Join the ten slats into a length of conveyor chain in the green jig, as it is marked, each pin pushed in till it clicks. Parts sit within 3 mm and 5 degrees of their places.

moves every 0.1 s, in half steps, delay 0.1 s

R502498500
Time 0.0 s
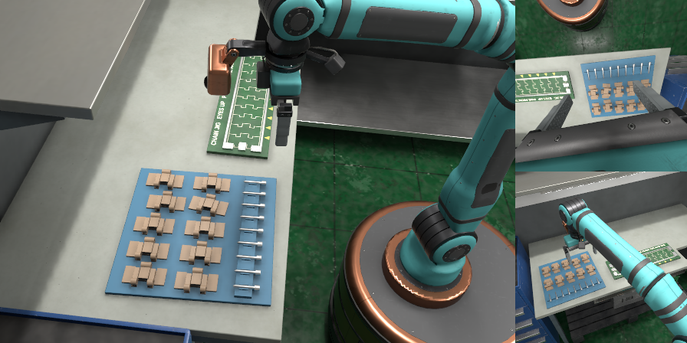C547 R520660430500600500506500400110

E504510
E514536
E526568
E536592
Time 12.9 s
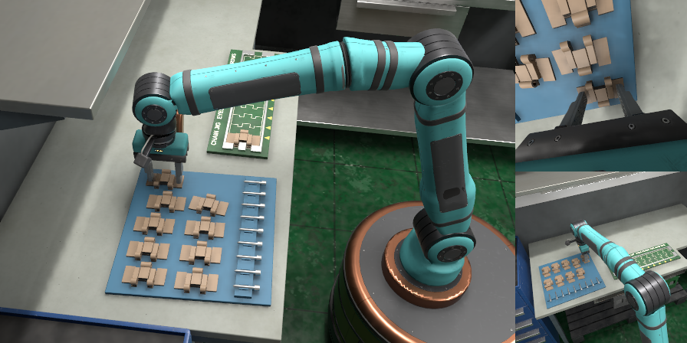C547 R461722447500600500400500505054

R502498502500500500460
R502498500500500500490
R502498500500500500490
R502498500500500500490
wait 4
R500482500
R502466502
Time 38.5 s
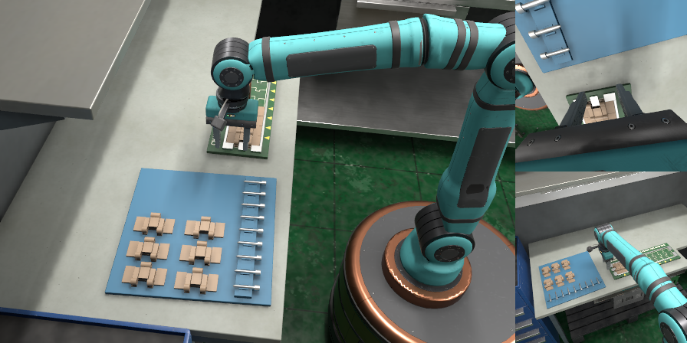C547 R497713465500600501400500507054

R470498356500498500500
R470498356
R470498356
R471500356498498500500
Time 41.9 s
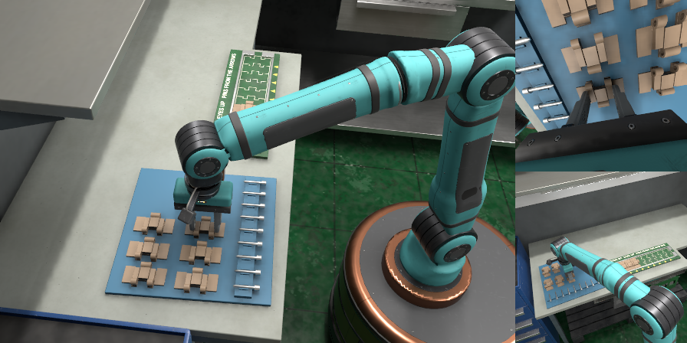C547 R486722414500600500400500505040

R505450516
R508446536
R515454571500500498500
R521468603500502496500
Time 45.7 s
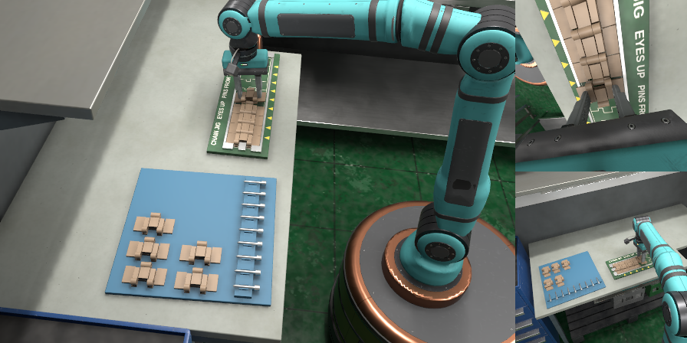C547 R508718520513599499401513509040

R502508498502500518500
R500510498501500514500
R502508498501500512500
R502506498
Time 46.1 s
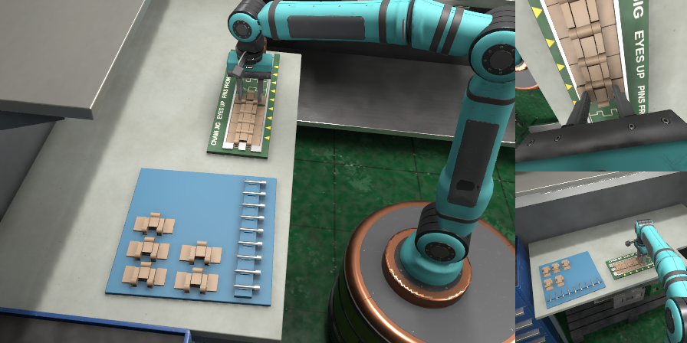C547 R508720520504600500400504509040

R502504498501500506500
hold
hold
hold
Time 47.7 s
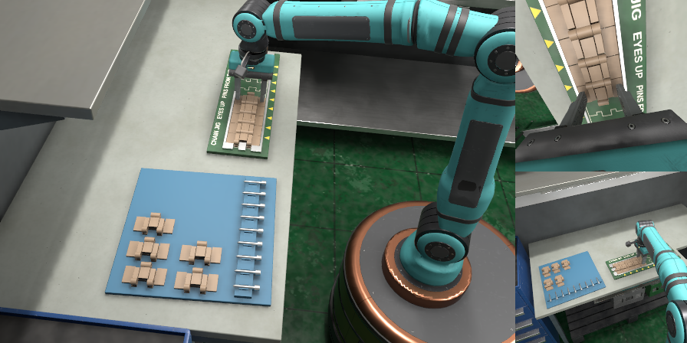C547 R508719520500600500400500509054

R462468415
R450478390
R443488370500498500500
R440494363
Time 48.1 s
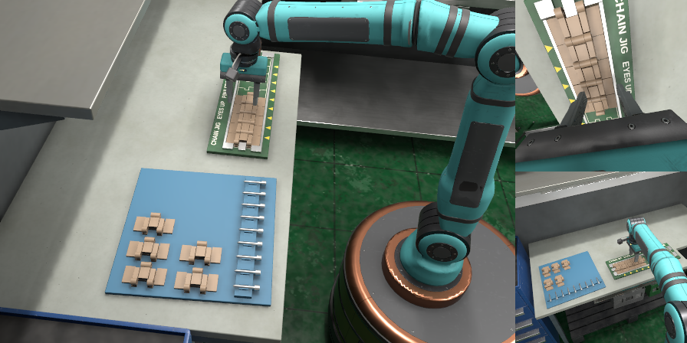C547 R502714507500600500400500509054

R438496361
R439496361
R439496360498498500500
R437498361
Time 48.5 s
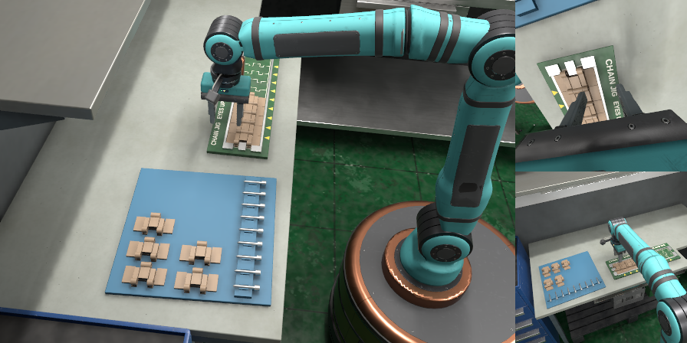C547 R492714486500600501400500508054

R437498360
R438498360
R438498360498498502500
R438498360
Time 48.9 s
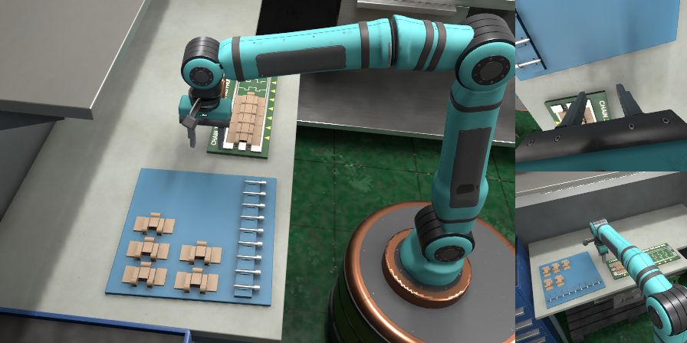C547 R482714465500600501400500507054

R438498362
R437498362498498500500
R437498362
R437498362
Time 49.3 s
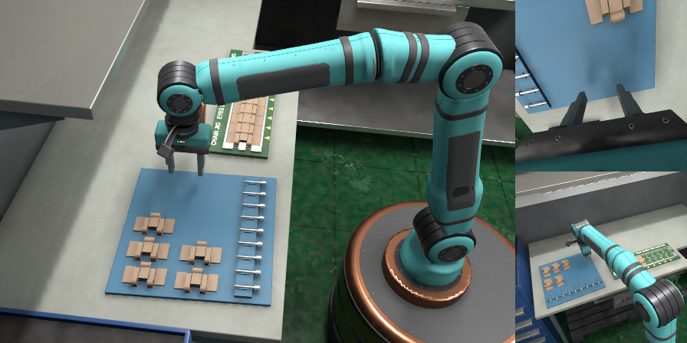C547 R472713443500600500400500506054

R440500365
R445504373500498500500
R454512398
R468516426
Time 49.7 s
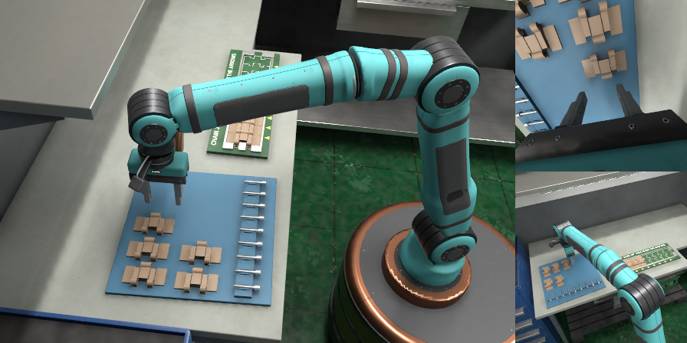C547 R462714422500600501400500505054

R482514459
R493508480
hold
hold
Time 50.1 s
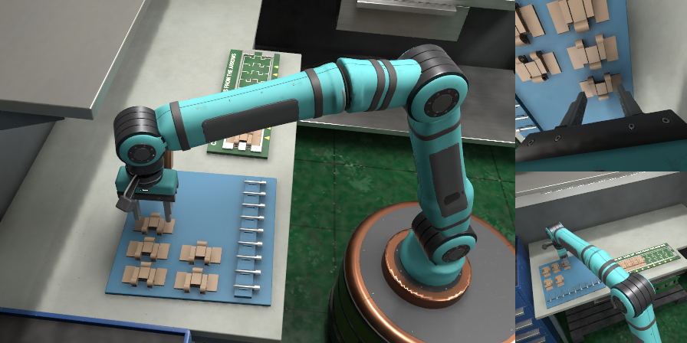C547 R459717415500600501400500505054

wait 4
R502496504
hold
hold
hold
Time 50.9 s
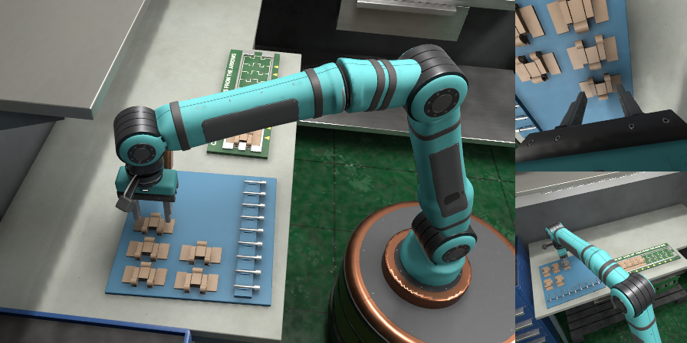C547 R459716415500600500400500505054

hold
R502508502
R502520500498500502500
R502528500
R502528500
R502520502
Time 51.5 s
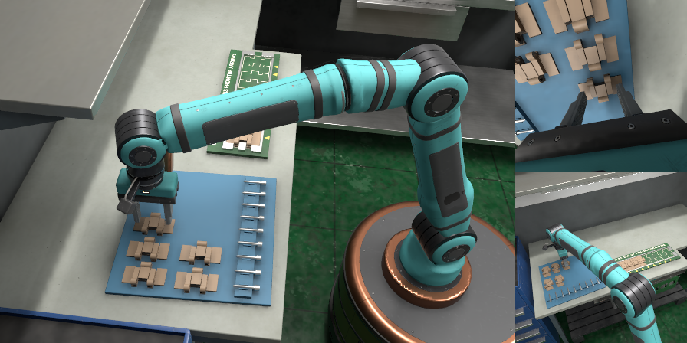C547 R459719415500600500400500505054

hold
hold
hold
R502498500500500500460
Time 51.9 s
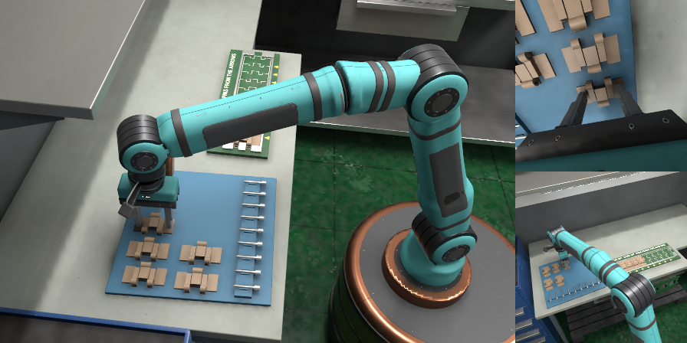C547 R459722415499600500400499505054

R502498500500500500460
R502498500500500500460
R502498502500500500490
R502498502500500500490
R502498502500500500490
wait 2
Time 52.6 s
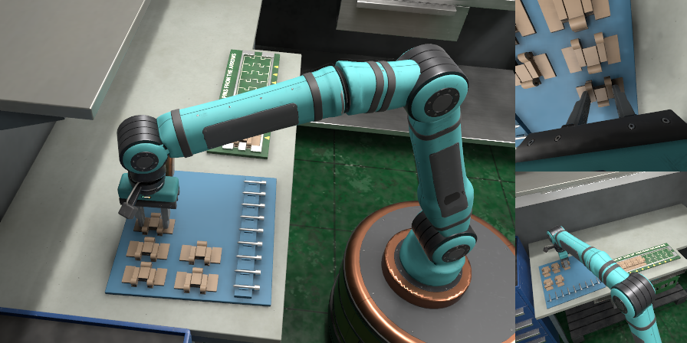C547 R459722415499600500400499505040

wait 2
R502480502
R502464504
R507448518
R516444537
R531454571500500498500
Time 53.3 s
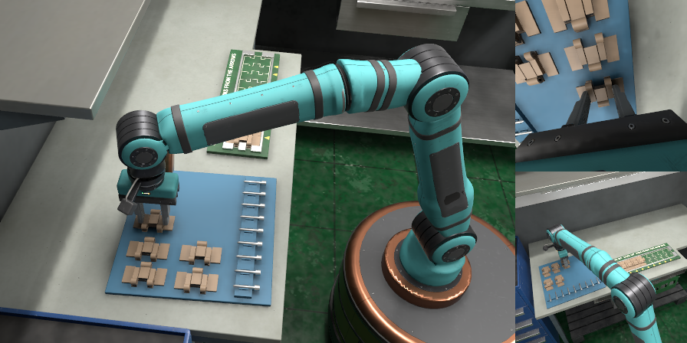C547 R459718416500600500400500505040

R545468602500502494500
R554482626
R559490637500502494500
R562496641500502494500
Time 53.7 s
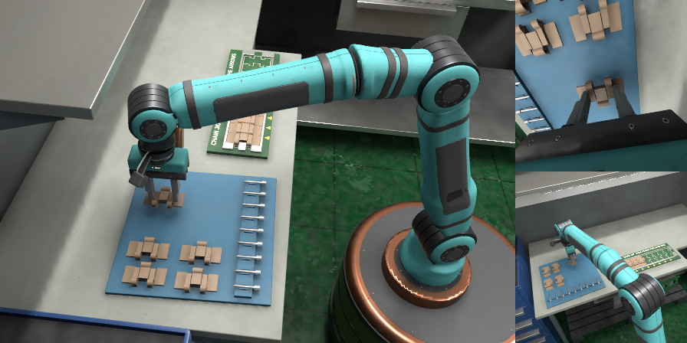C547 R465713429501600499400501506040

R562496641502502492500
R563496641
R563498640502500494500
R563498640502500494500
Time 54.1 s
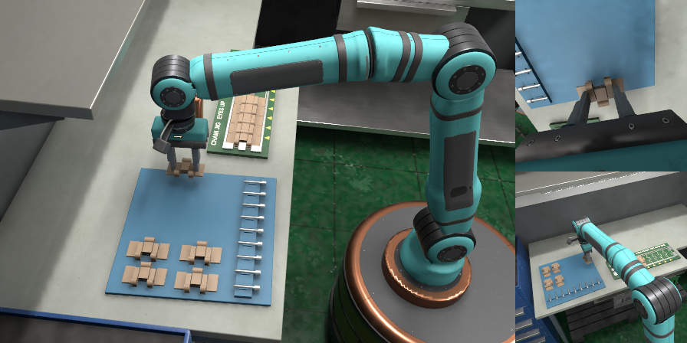C547 R474712450505600499400505507040

R561496640502502494500
R561496638501502492500
R561496638
R562498638500502494500
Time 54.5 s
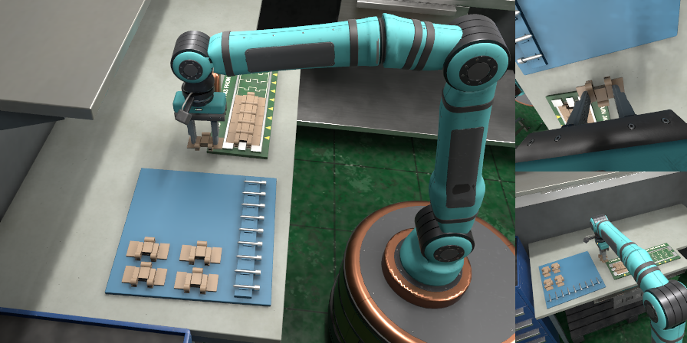C547 R483712472508600499401508507040

R562496640500502494500
R562498640500502494500
R561498640501500492500
R561498640501500492500
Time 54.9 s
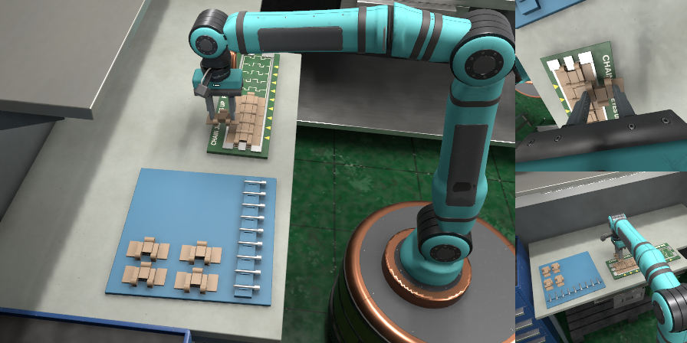C547 R493712494511599498401511508040

R561496638501500492500
R561500636502502494500
R556504628502502494500
R547510602
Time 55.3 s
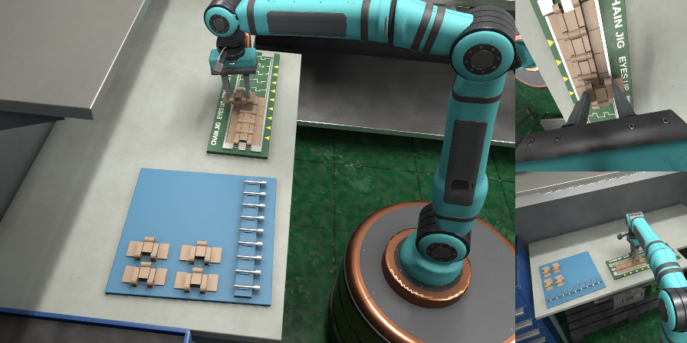C547 R502712516515599498401515508040

R535516573
R520514542
hold
hold
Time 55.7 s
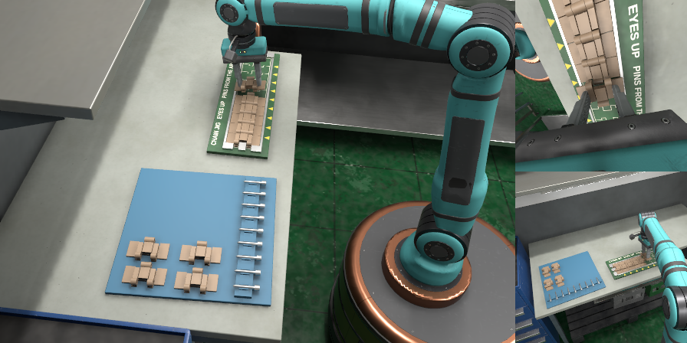C547 R508715529517599498402517509040

hold
hold
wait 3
R501496494
hold
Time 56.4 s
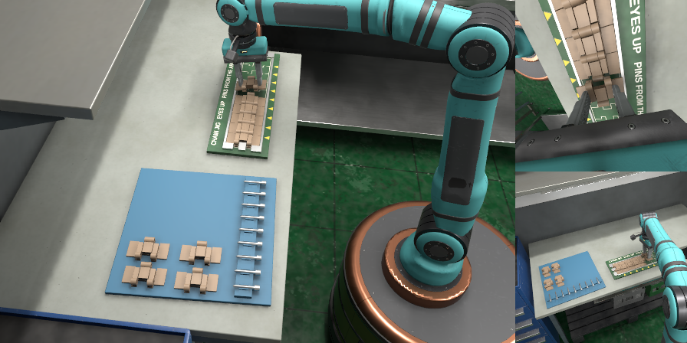C547 R508715531517599498402517509040

hold
hold
hold
R504502500
R504504500
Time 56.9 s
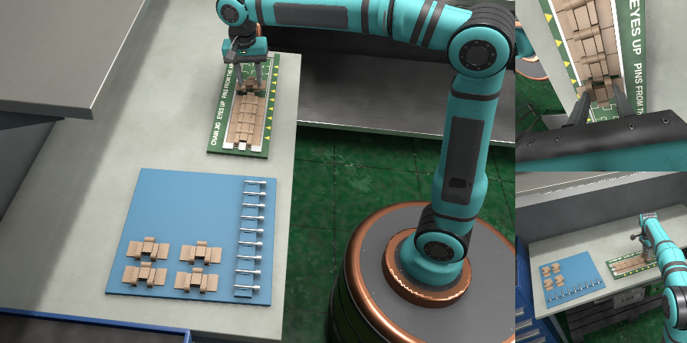C547 R508715530517599498402517509040

R504506500498500502500
R504506498
R506506497
R506506497500500502500
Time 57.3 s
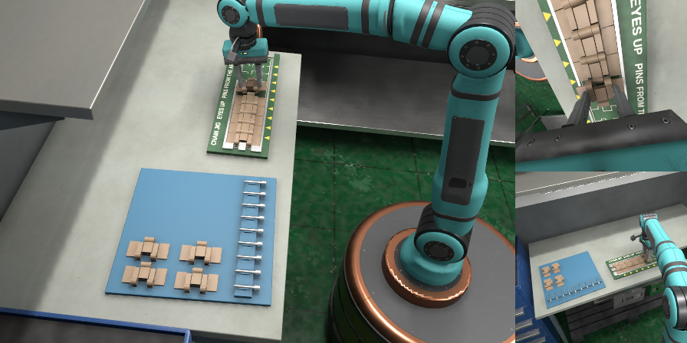C547 R508716530516599497402516509040

R506506497501500510500
R504508498501500516500
R504510498502500520500
R504510498504500520500
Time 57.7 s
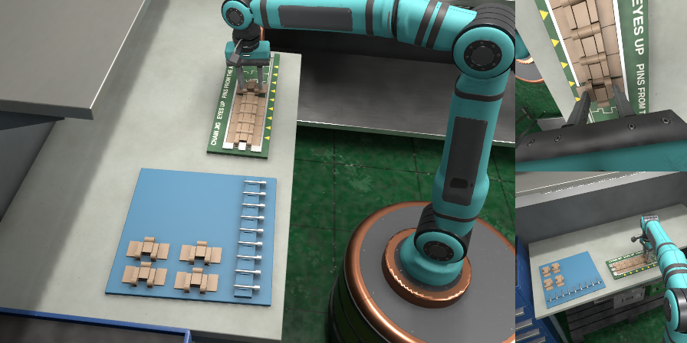C547 R509718530511599498401512509040

R502512498504500518500
R502508498501500514500
R502506498501500512500
R502506498501500508500
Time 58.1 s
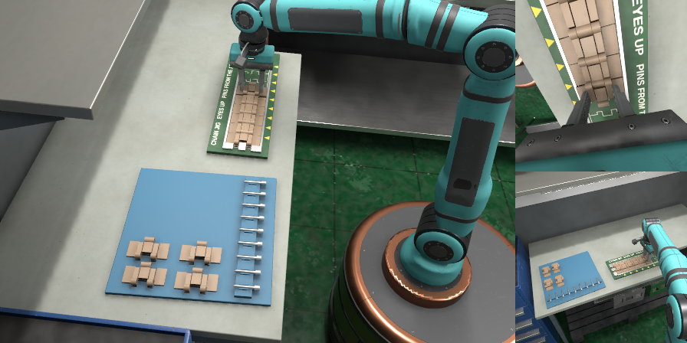C547 R509720530502600499400502509040

R502504498501500506500
hold
hold
R502498498
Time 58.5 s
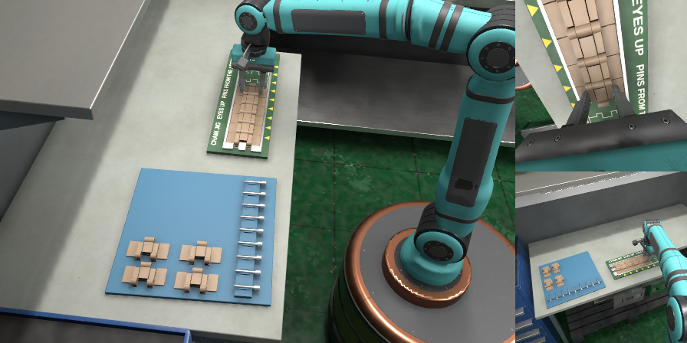C547 R509721530499600499400499509040

hold
hold
R502498498500500500514
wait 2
R502498498
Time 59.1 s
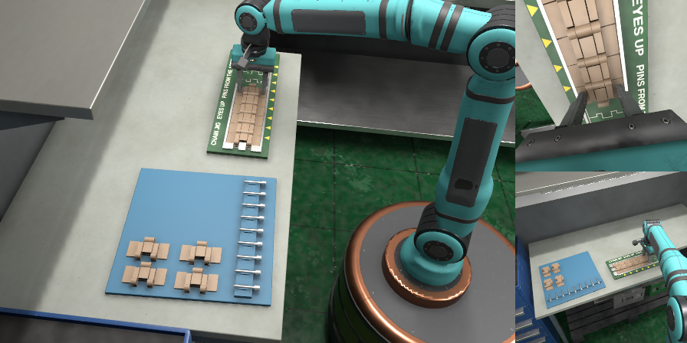C547 R509721530499600499400499509054

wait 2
R502482498
R501468494
R498456476
R494456450
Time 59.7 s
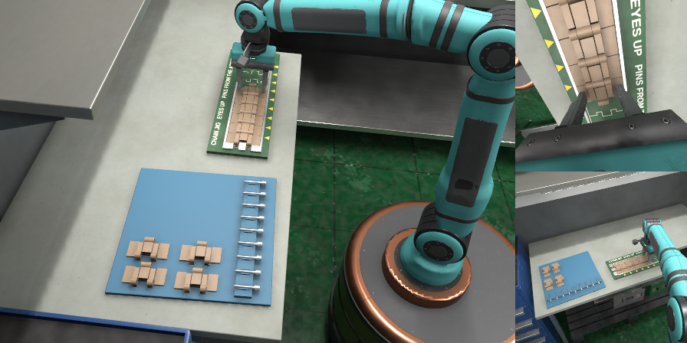C547 R509719529499600499400500509054

R486464415
R482478385500498500500
R478488365
R477494357
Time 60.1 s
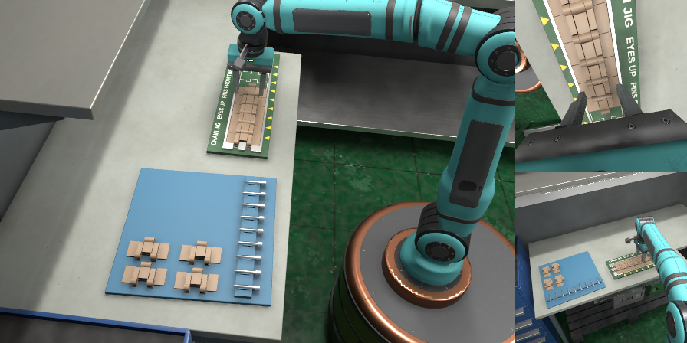C547 R506714517499600499400499509054

R476496356
R476496353
R476496353
R476496351500498500500
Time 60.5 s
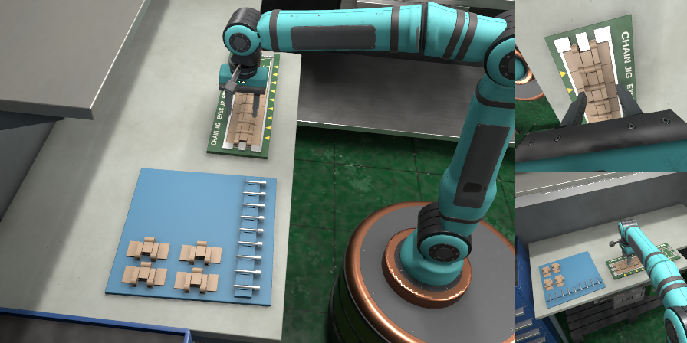C547 R502714495500600500400500508054

R476498351
R476498351
R475498353
R475496353
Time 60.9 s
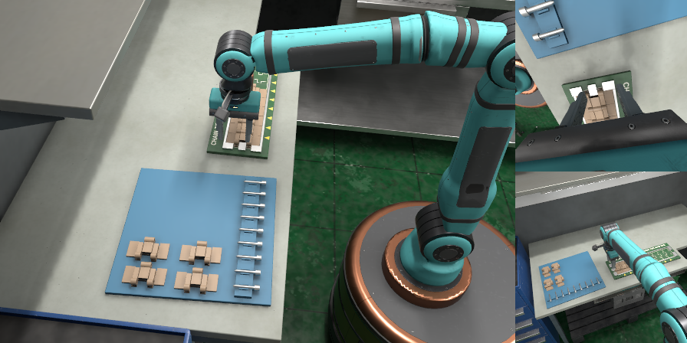C547 R498714472500600501400500507054

R475498353498498500500
R475498353
R476498353
R474498353
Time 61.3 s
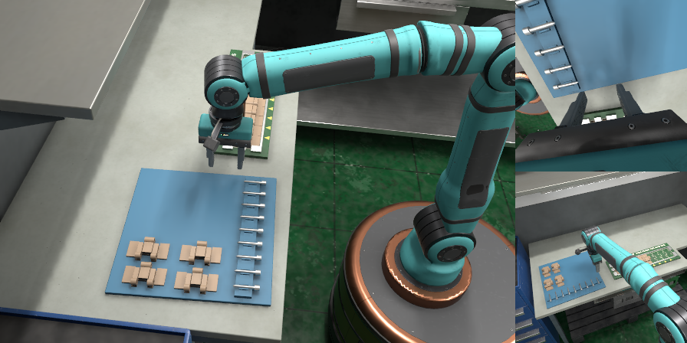C547 R494713449500600500400500507054

R476498353
R475500355498498500500
R475498355
R475498355
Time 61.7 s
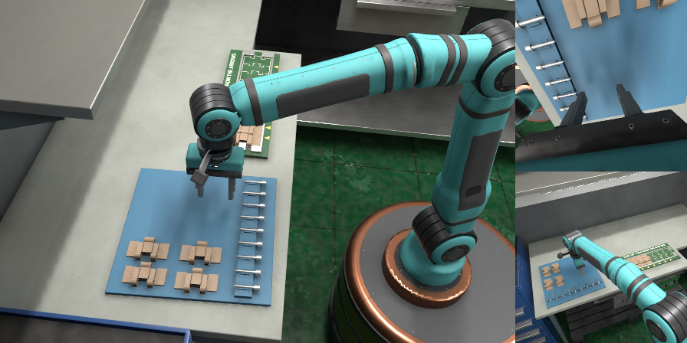C547 R490713427500600500400500506054

R476500359
R479504367
R484512393
R488518423
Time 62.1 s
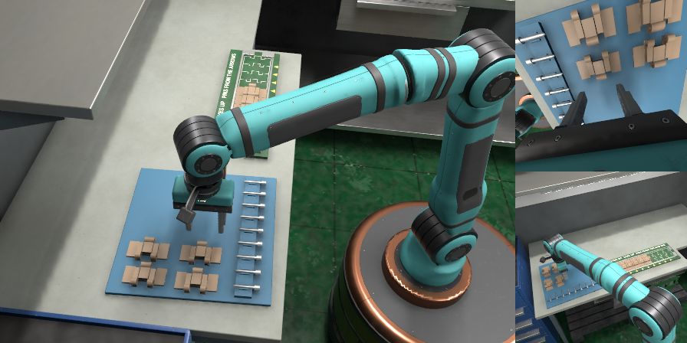C547 R486714405500600500400500506054

R494514458
R499508480
R500502494500498500500
R502498500
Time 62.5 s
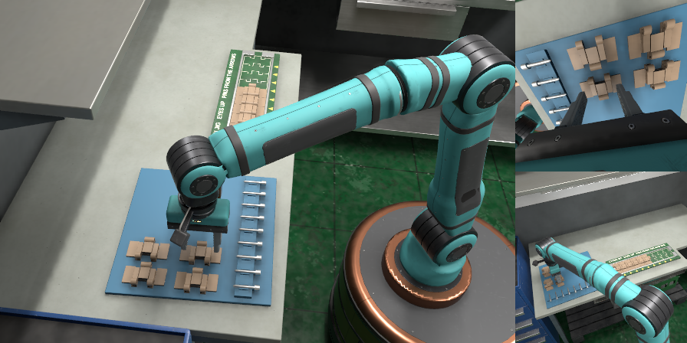C547 R485716397500600500400500506054

hold
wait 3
R502498504
R502498506
hold
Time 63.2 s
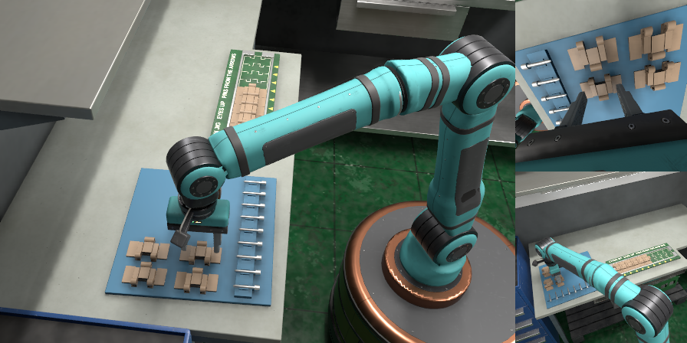C547 R485716397500600500400500505054

hold
hold
hold
R500508502
R500518502
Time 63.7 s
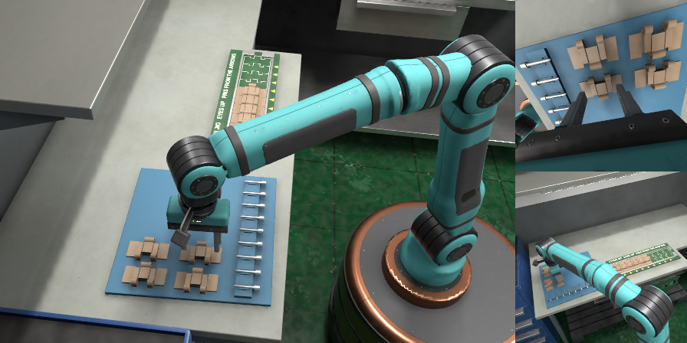C547 R485716398500600500400500505054

R500528502
R500528502
R502520502
R502510502
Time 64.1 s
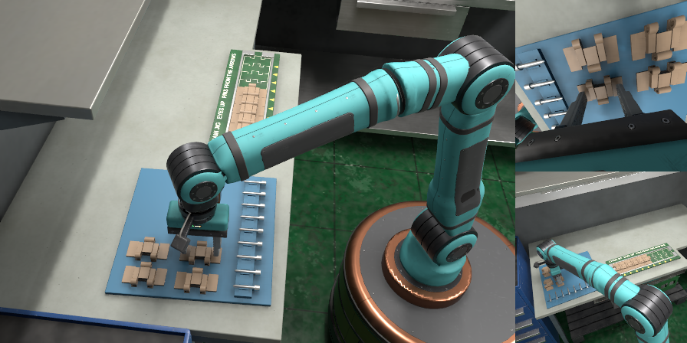C547 R485721398500600500400500505054

hold
hold
R502498502498502502460
R502498502498502502460
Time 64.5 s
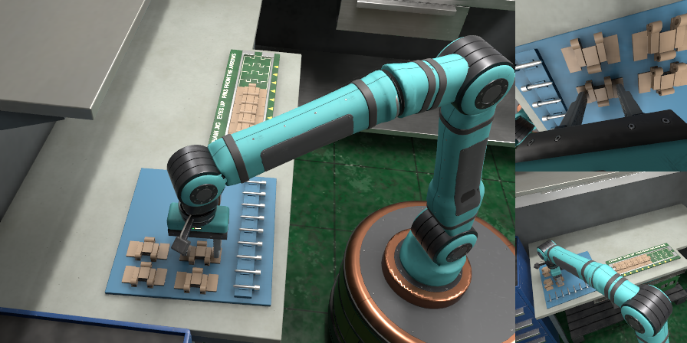C547 R485722398500600500400500505054

R502496502500500500460
R500496502500500500490
R500498502500500500490
R502498502500500500490
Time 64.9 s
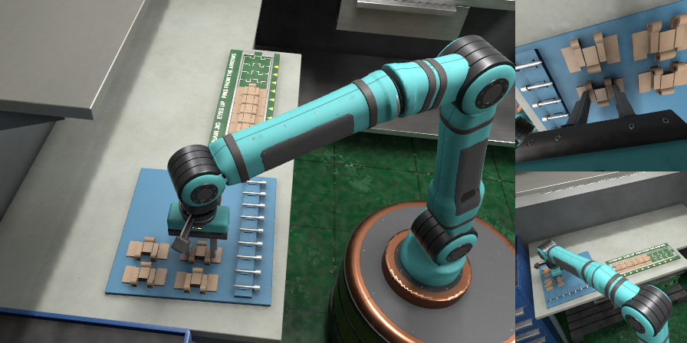C547 R485722398500600500400500505040

R502496502
hold
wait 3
R502482502
R502464504
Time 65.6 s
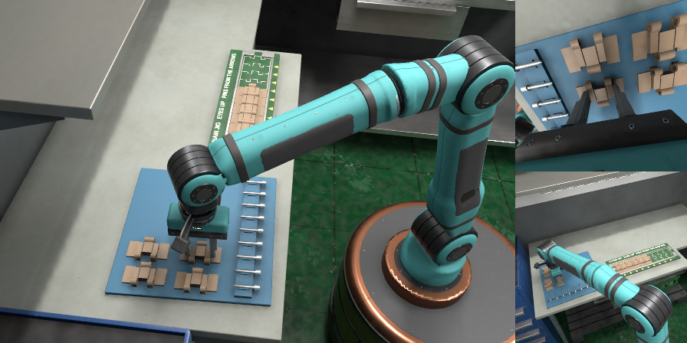C547 R485722398500600500400500505040

R505450518
R508446538
R514456571500500498500
R519468603500502496500
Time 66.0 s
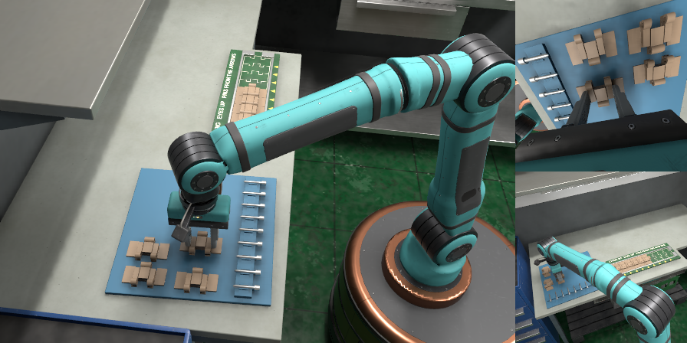C547 R485715401500600500400500505040

R523482629
R525490641500502496500
R526494647500502494500
R527496647
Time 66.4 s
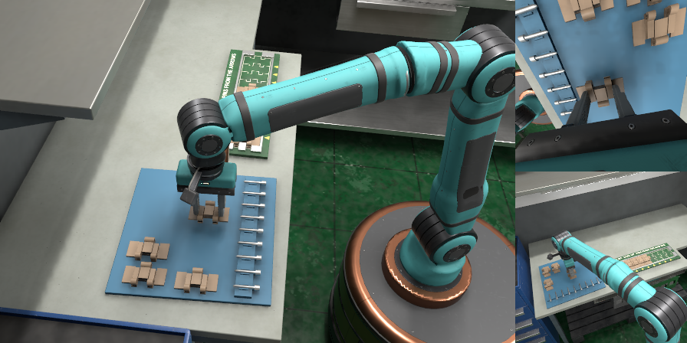C547 R488712420502600499400502506040

R527498647502500494500
R527496647502500494500
R527496647
R527498647502502496500
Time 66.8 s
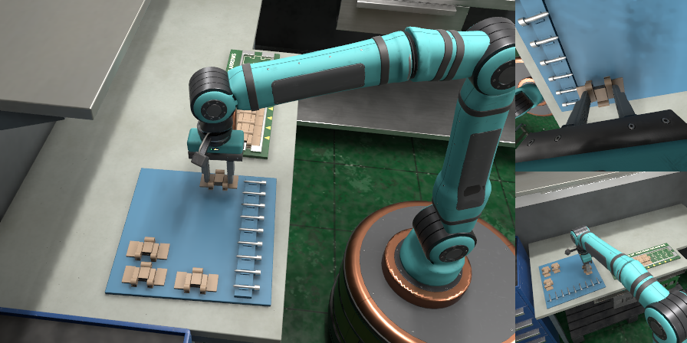C547 R492712442505600499400505506040

R527498647502502496500
R528498647502502494500
R526498647
R526498646500502494500
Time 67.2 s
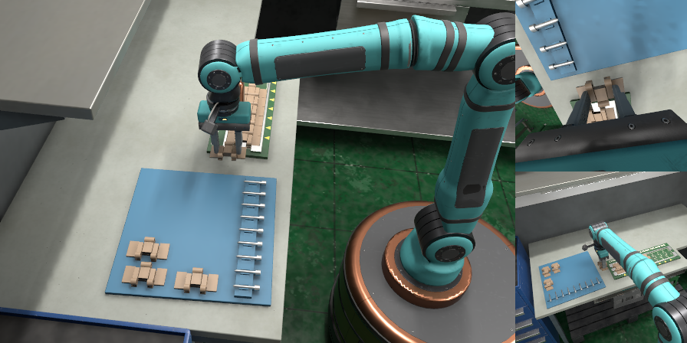C547 R496712465508600499401508507040

R527496646
R527496646502500494500
R527496646502500494500
R527498646502500494500
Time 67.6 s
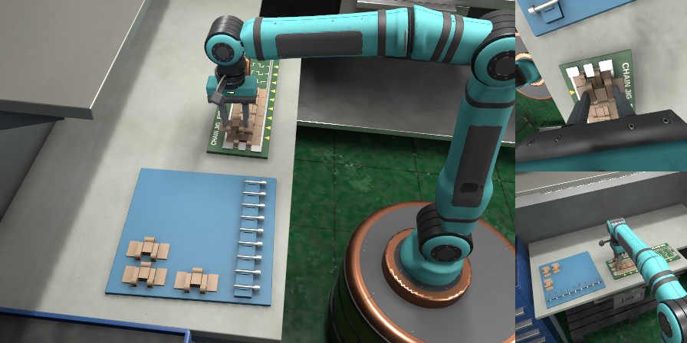C547 R500712488510599498401511508040

R525498646502502494500
R526498646
R526498646502502494500
R528498646501502494500
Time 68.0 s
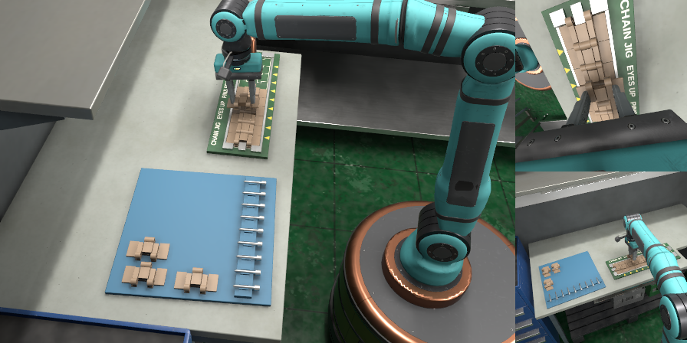C547 R504712511513599498401513509040

R526500642501502494500
R524504632
R520512607502500496500
R515516577
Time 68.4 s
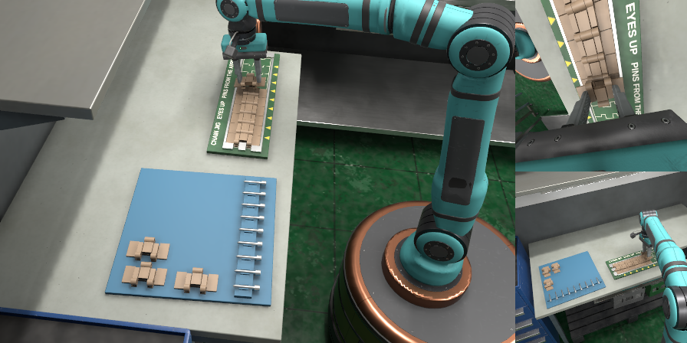C547 R508713532516599498402516509040

R508514543
hold
hold
hold
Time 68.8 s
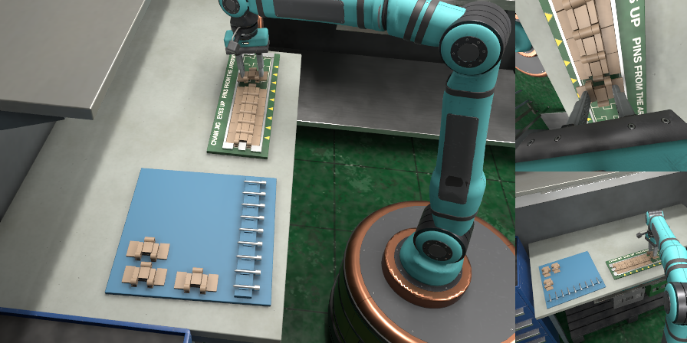C547 R509715540517598498402517509040

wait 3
R502498496
R501498494
hold
R502496496
hold
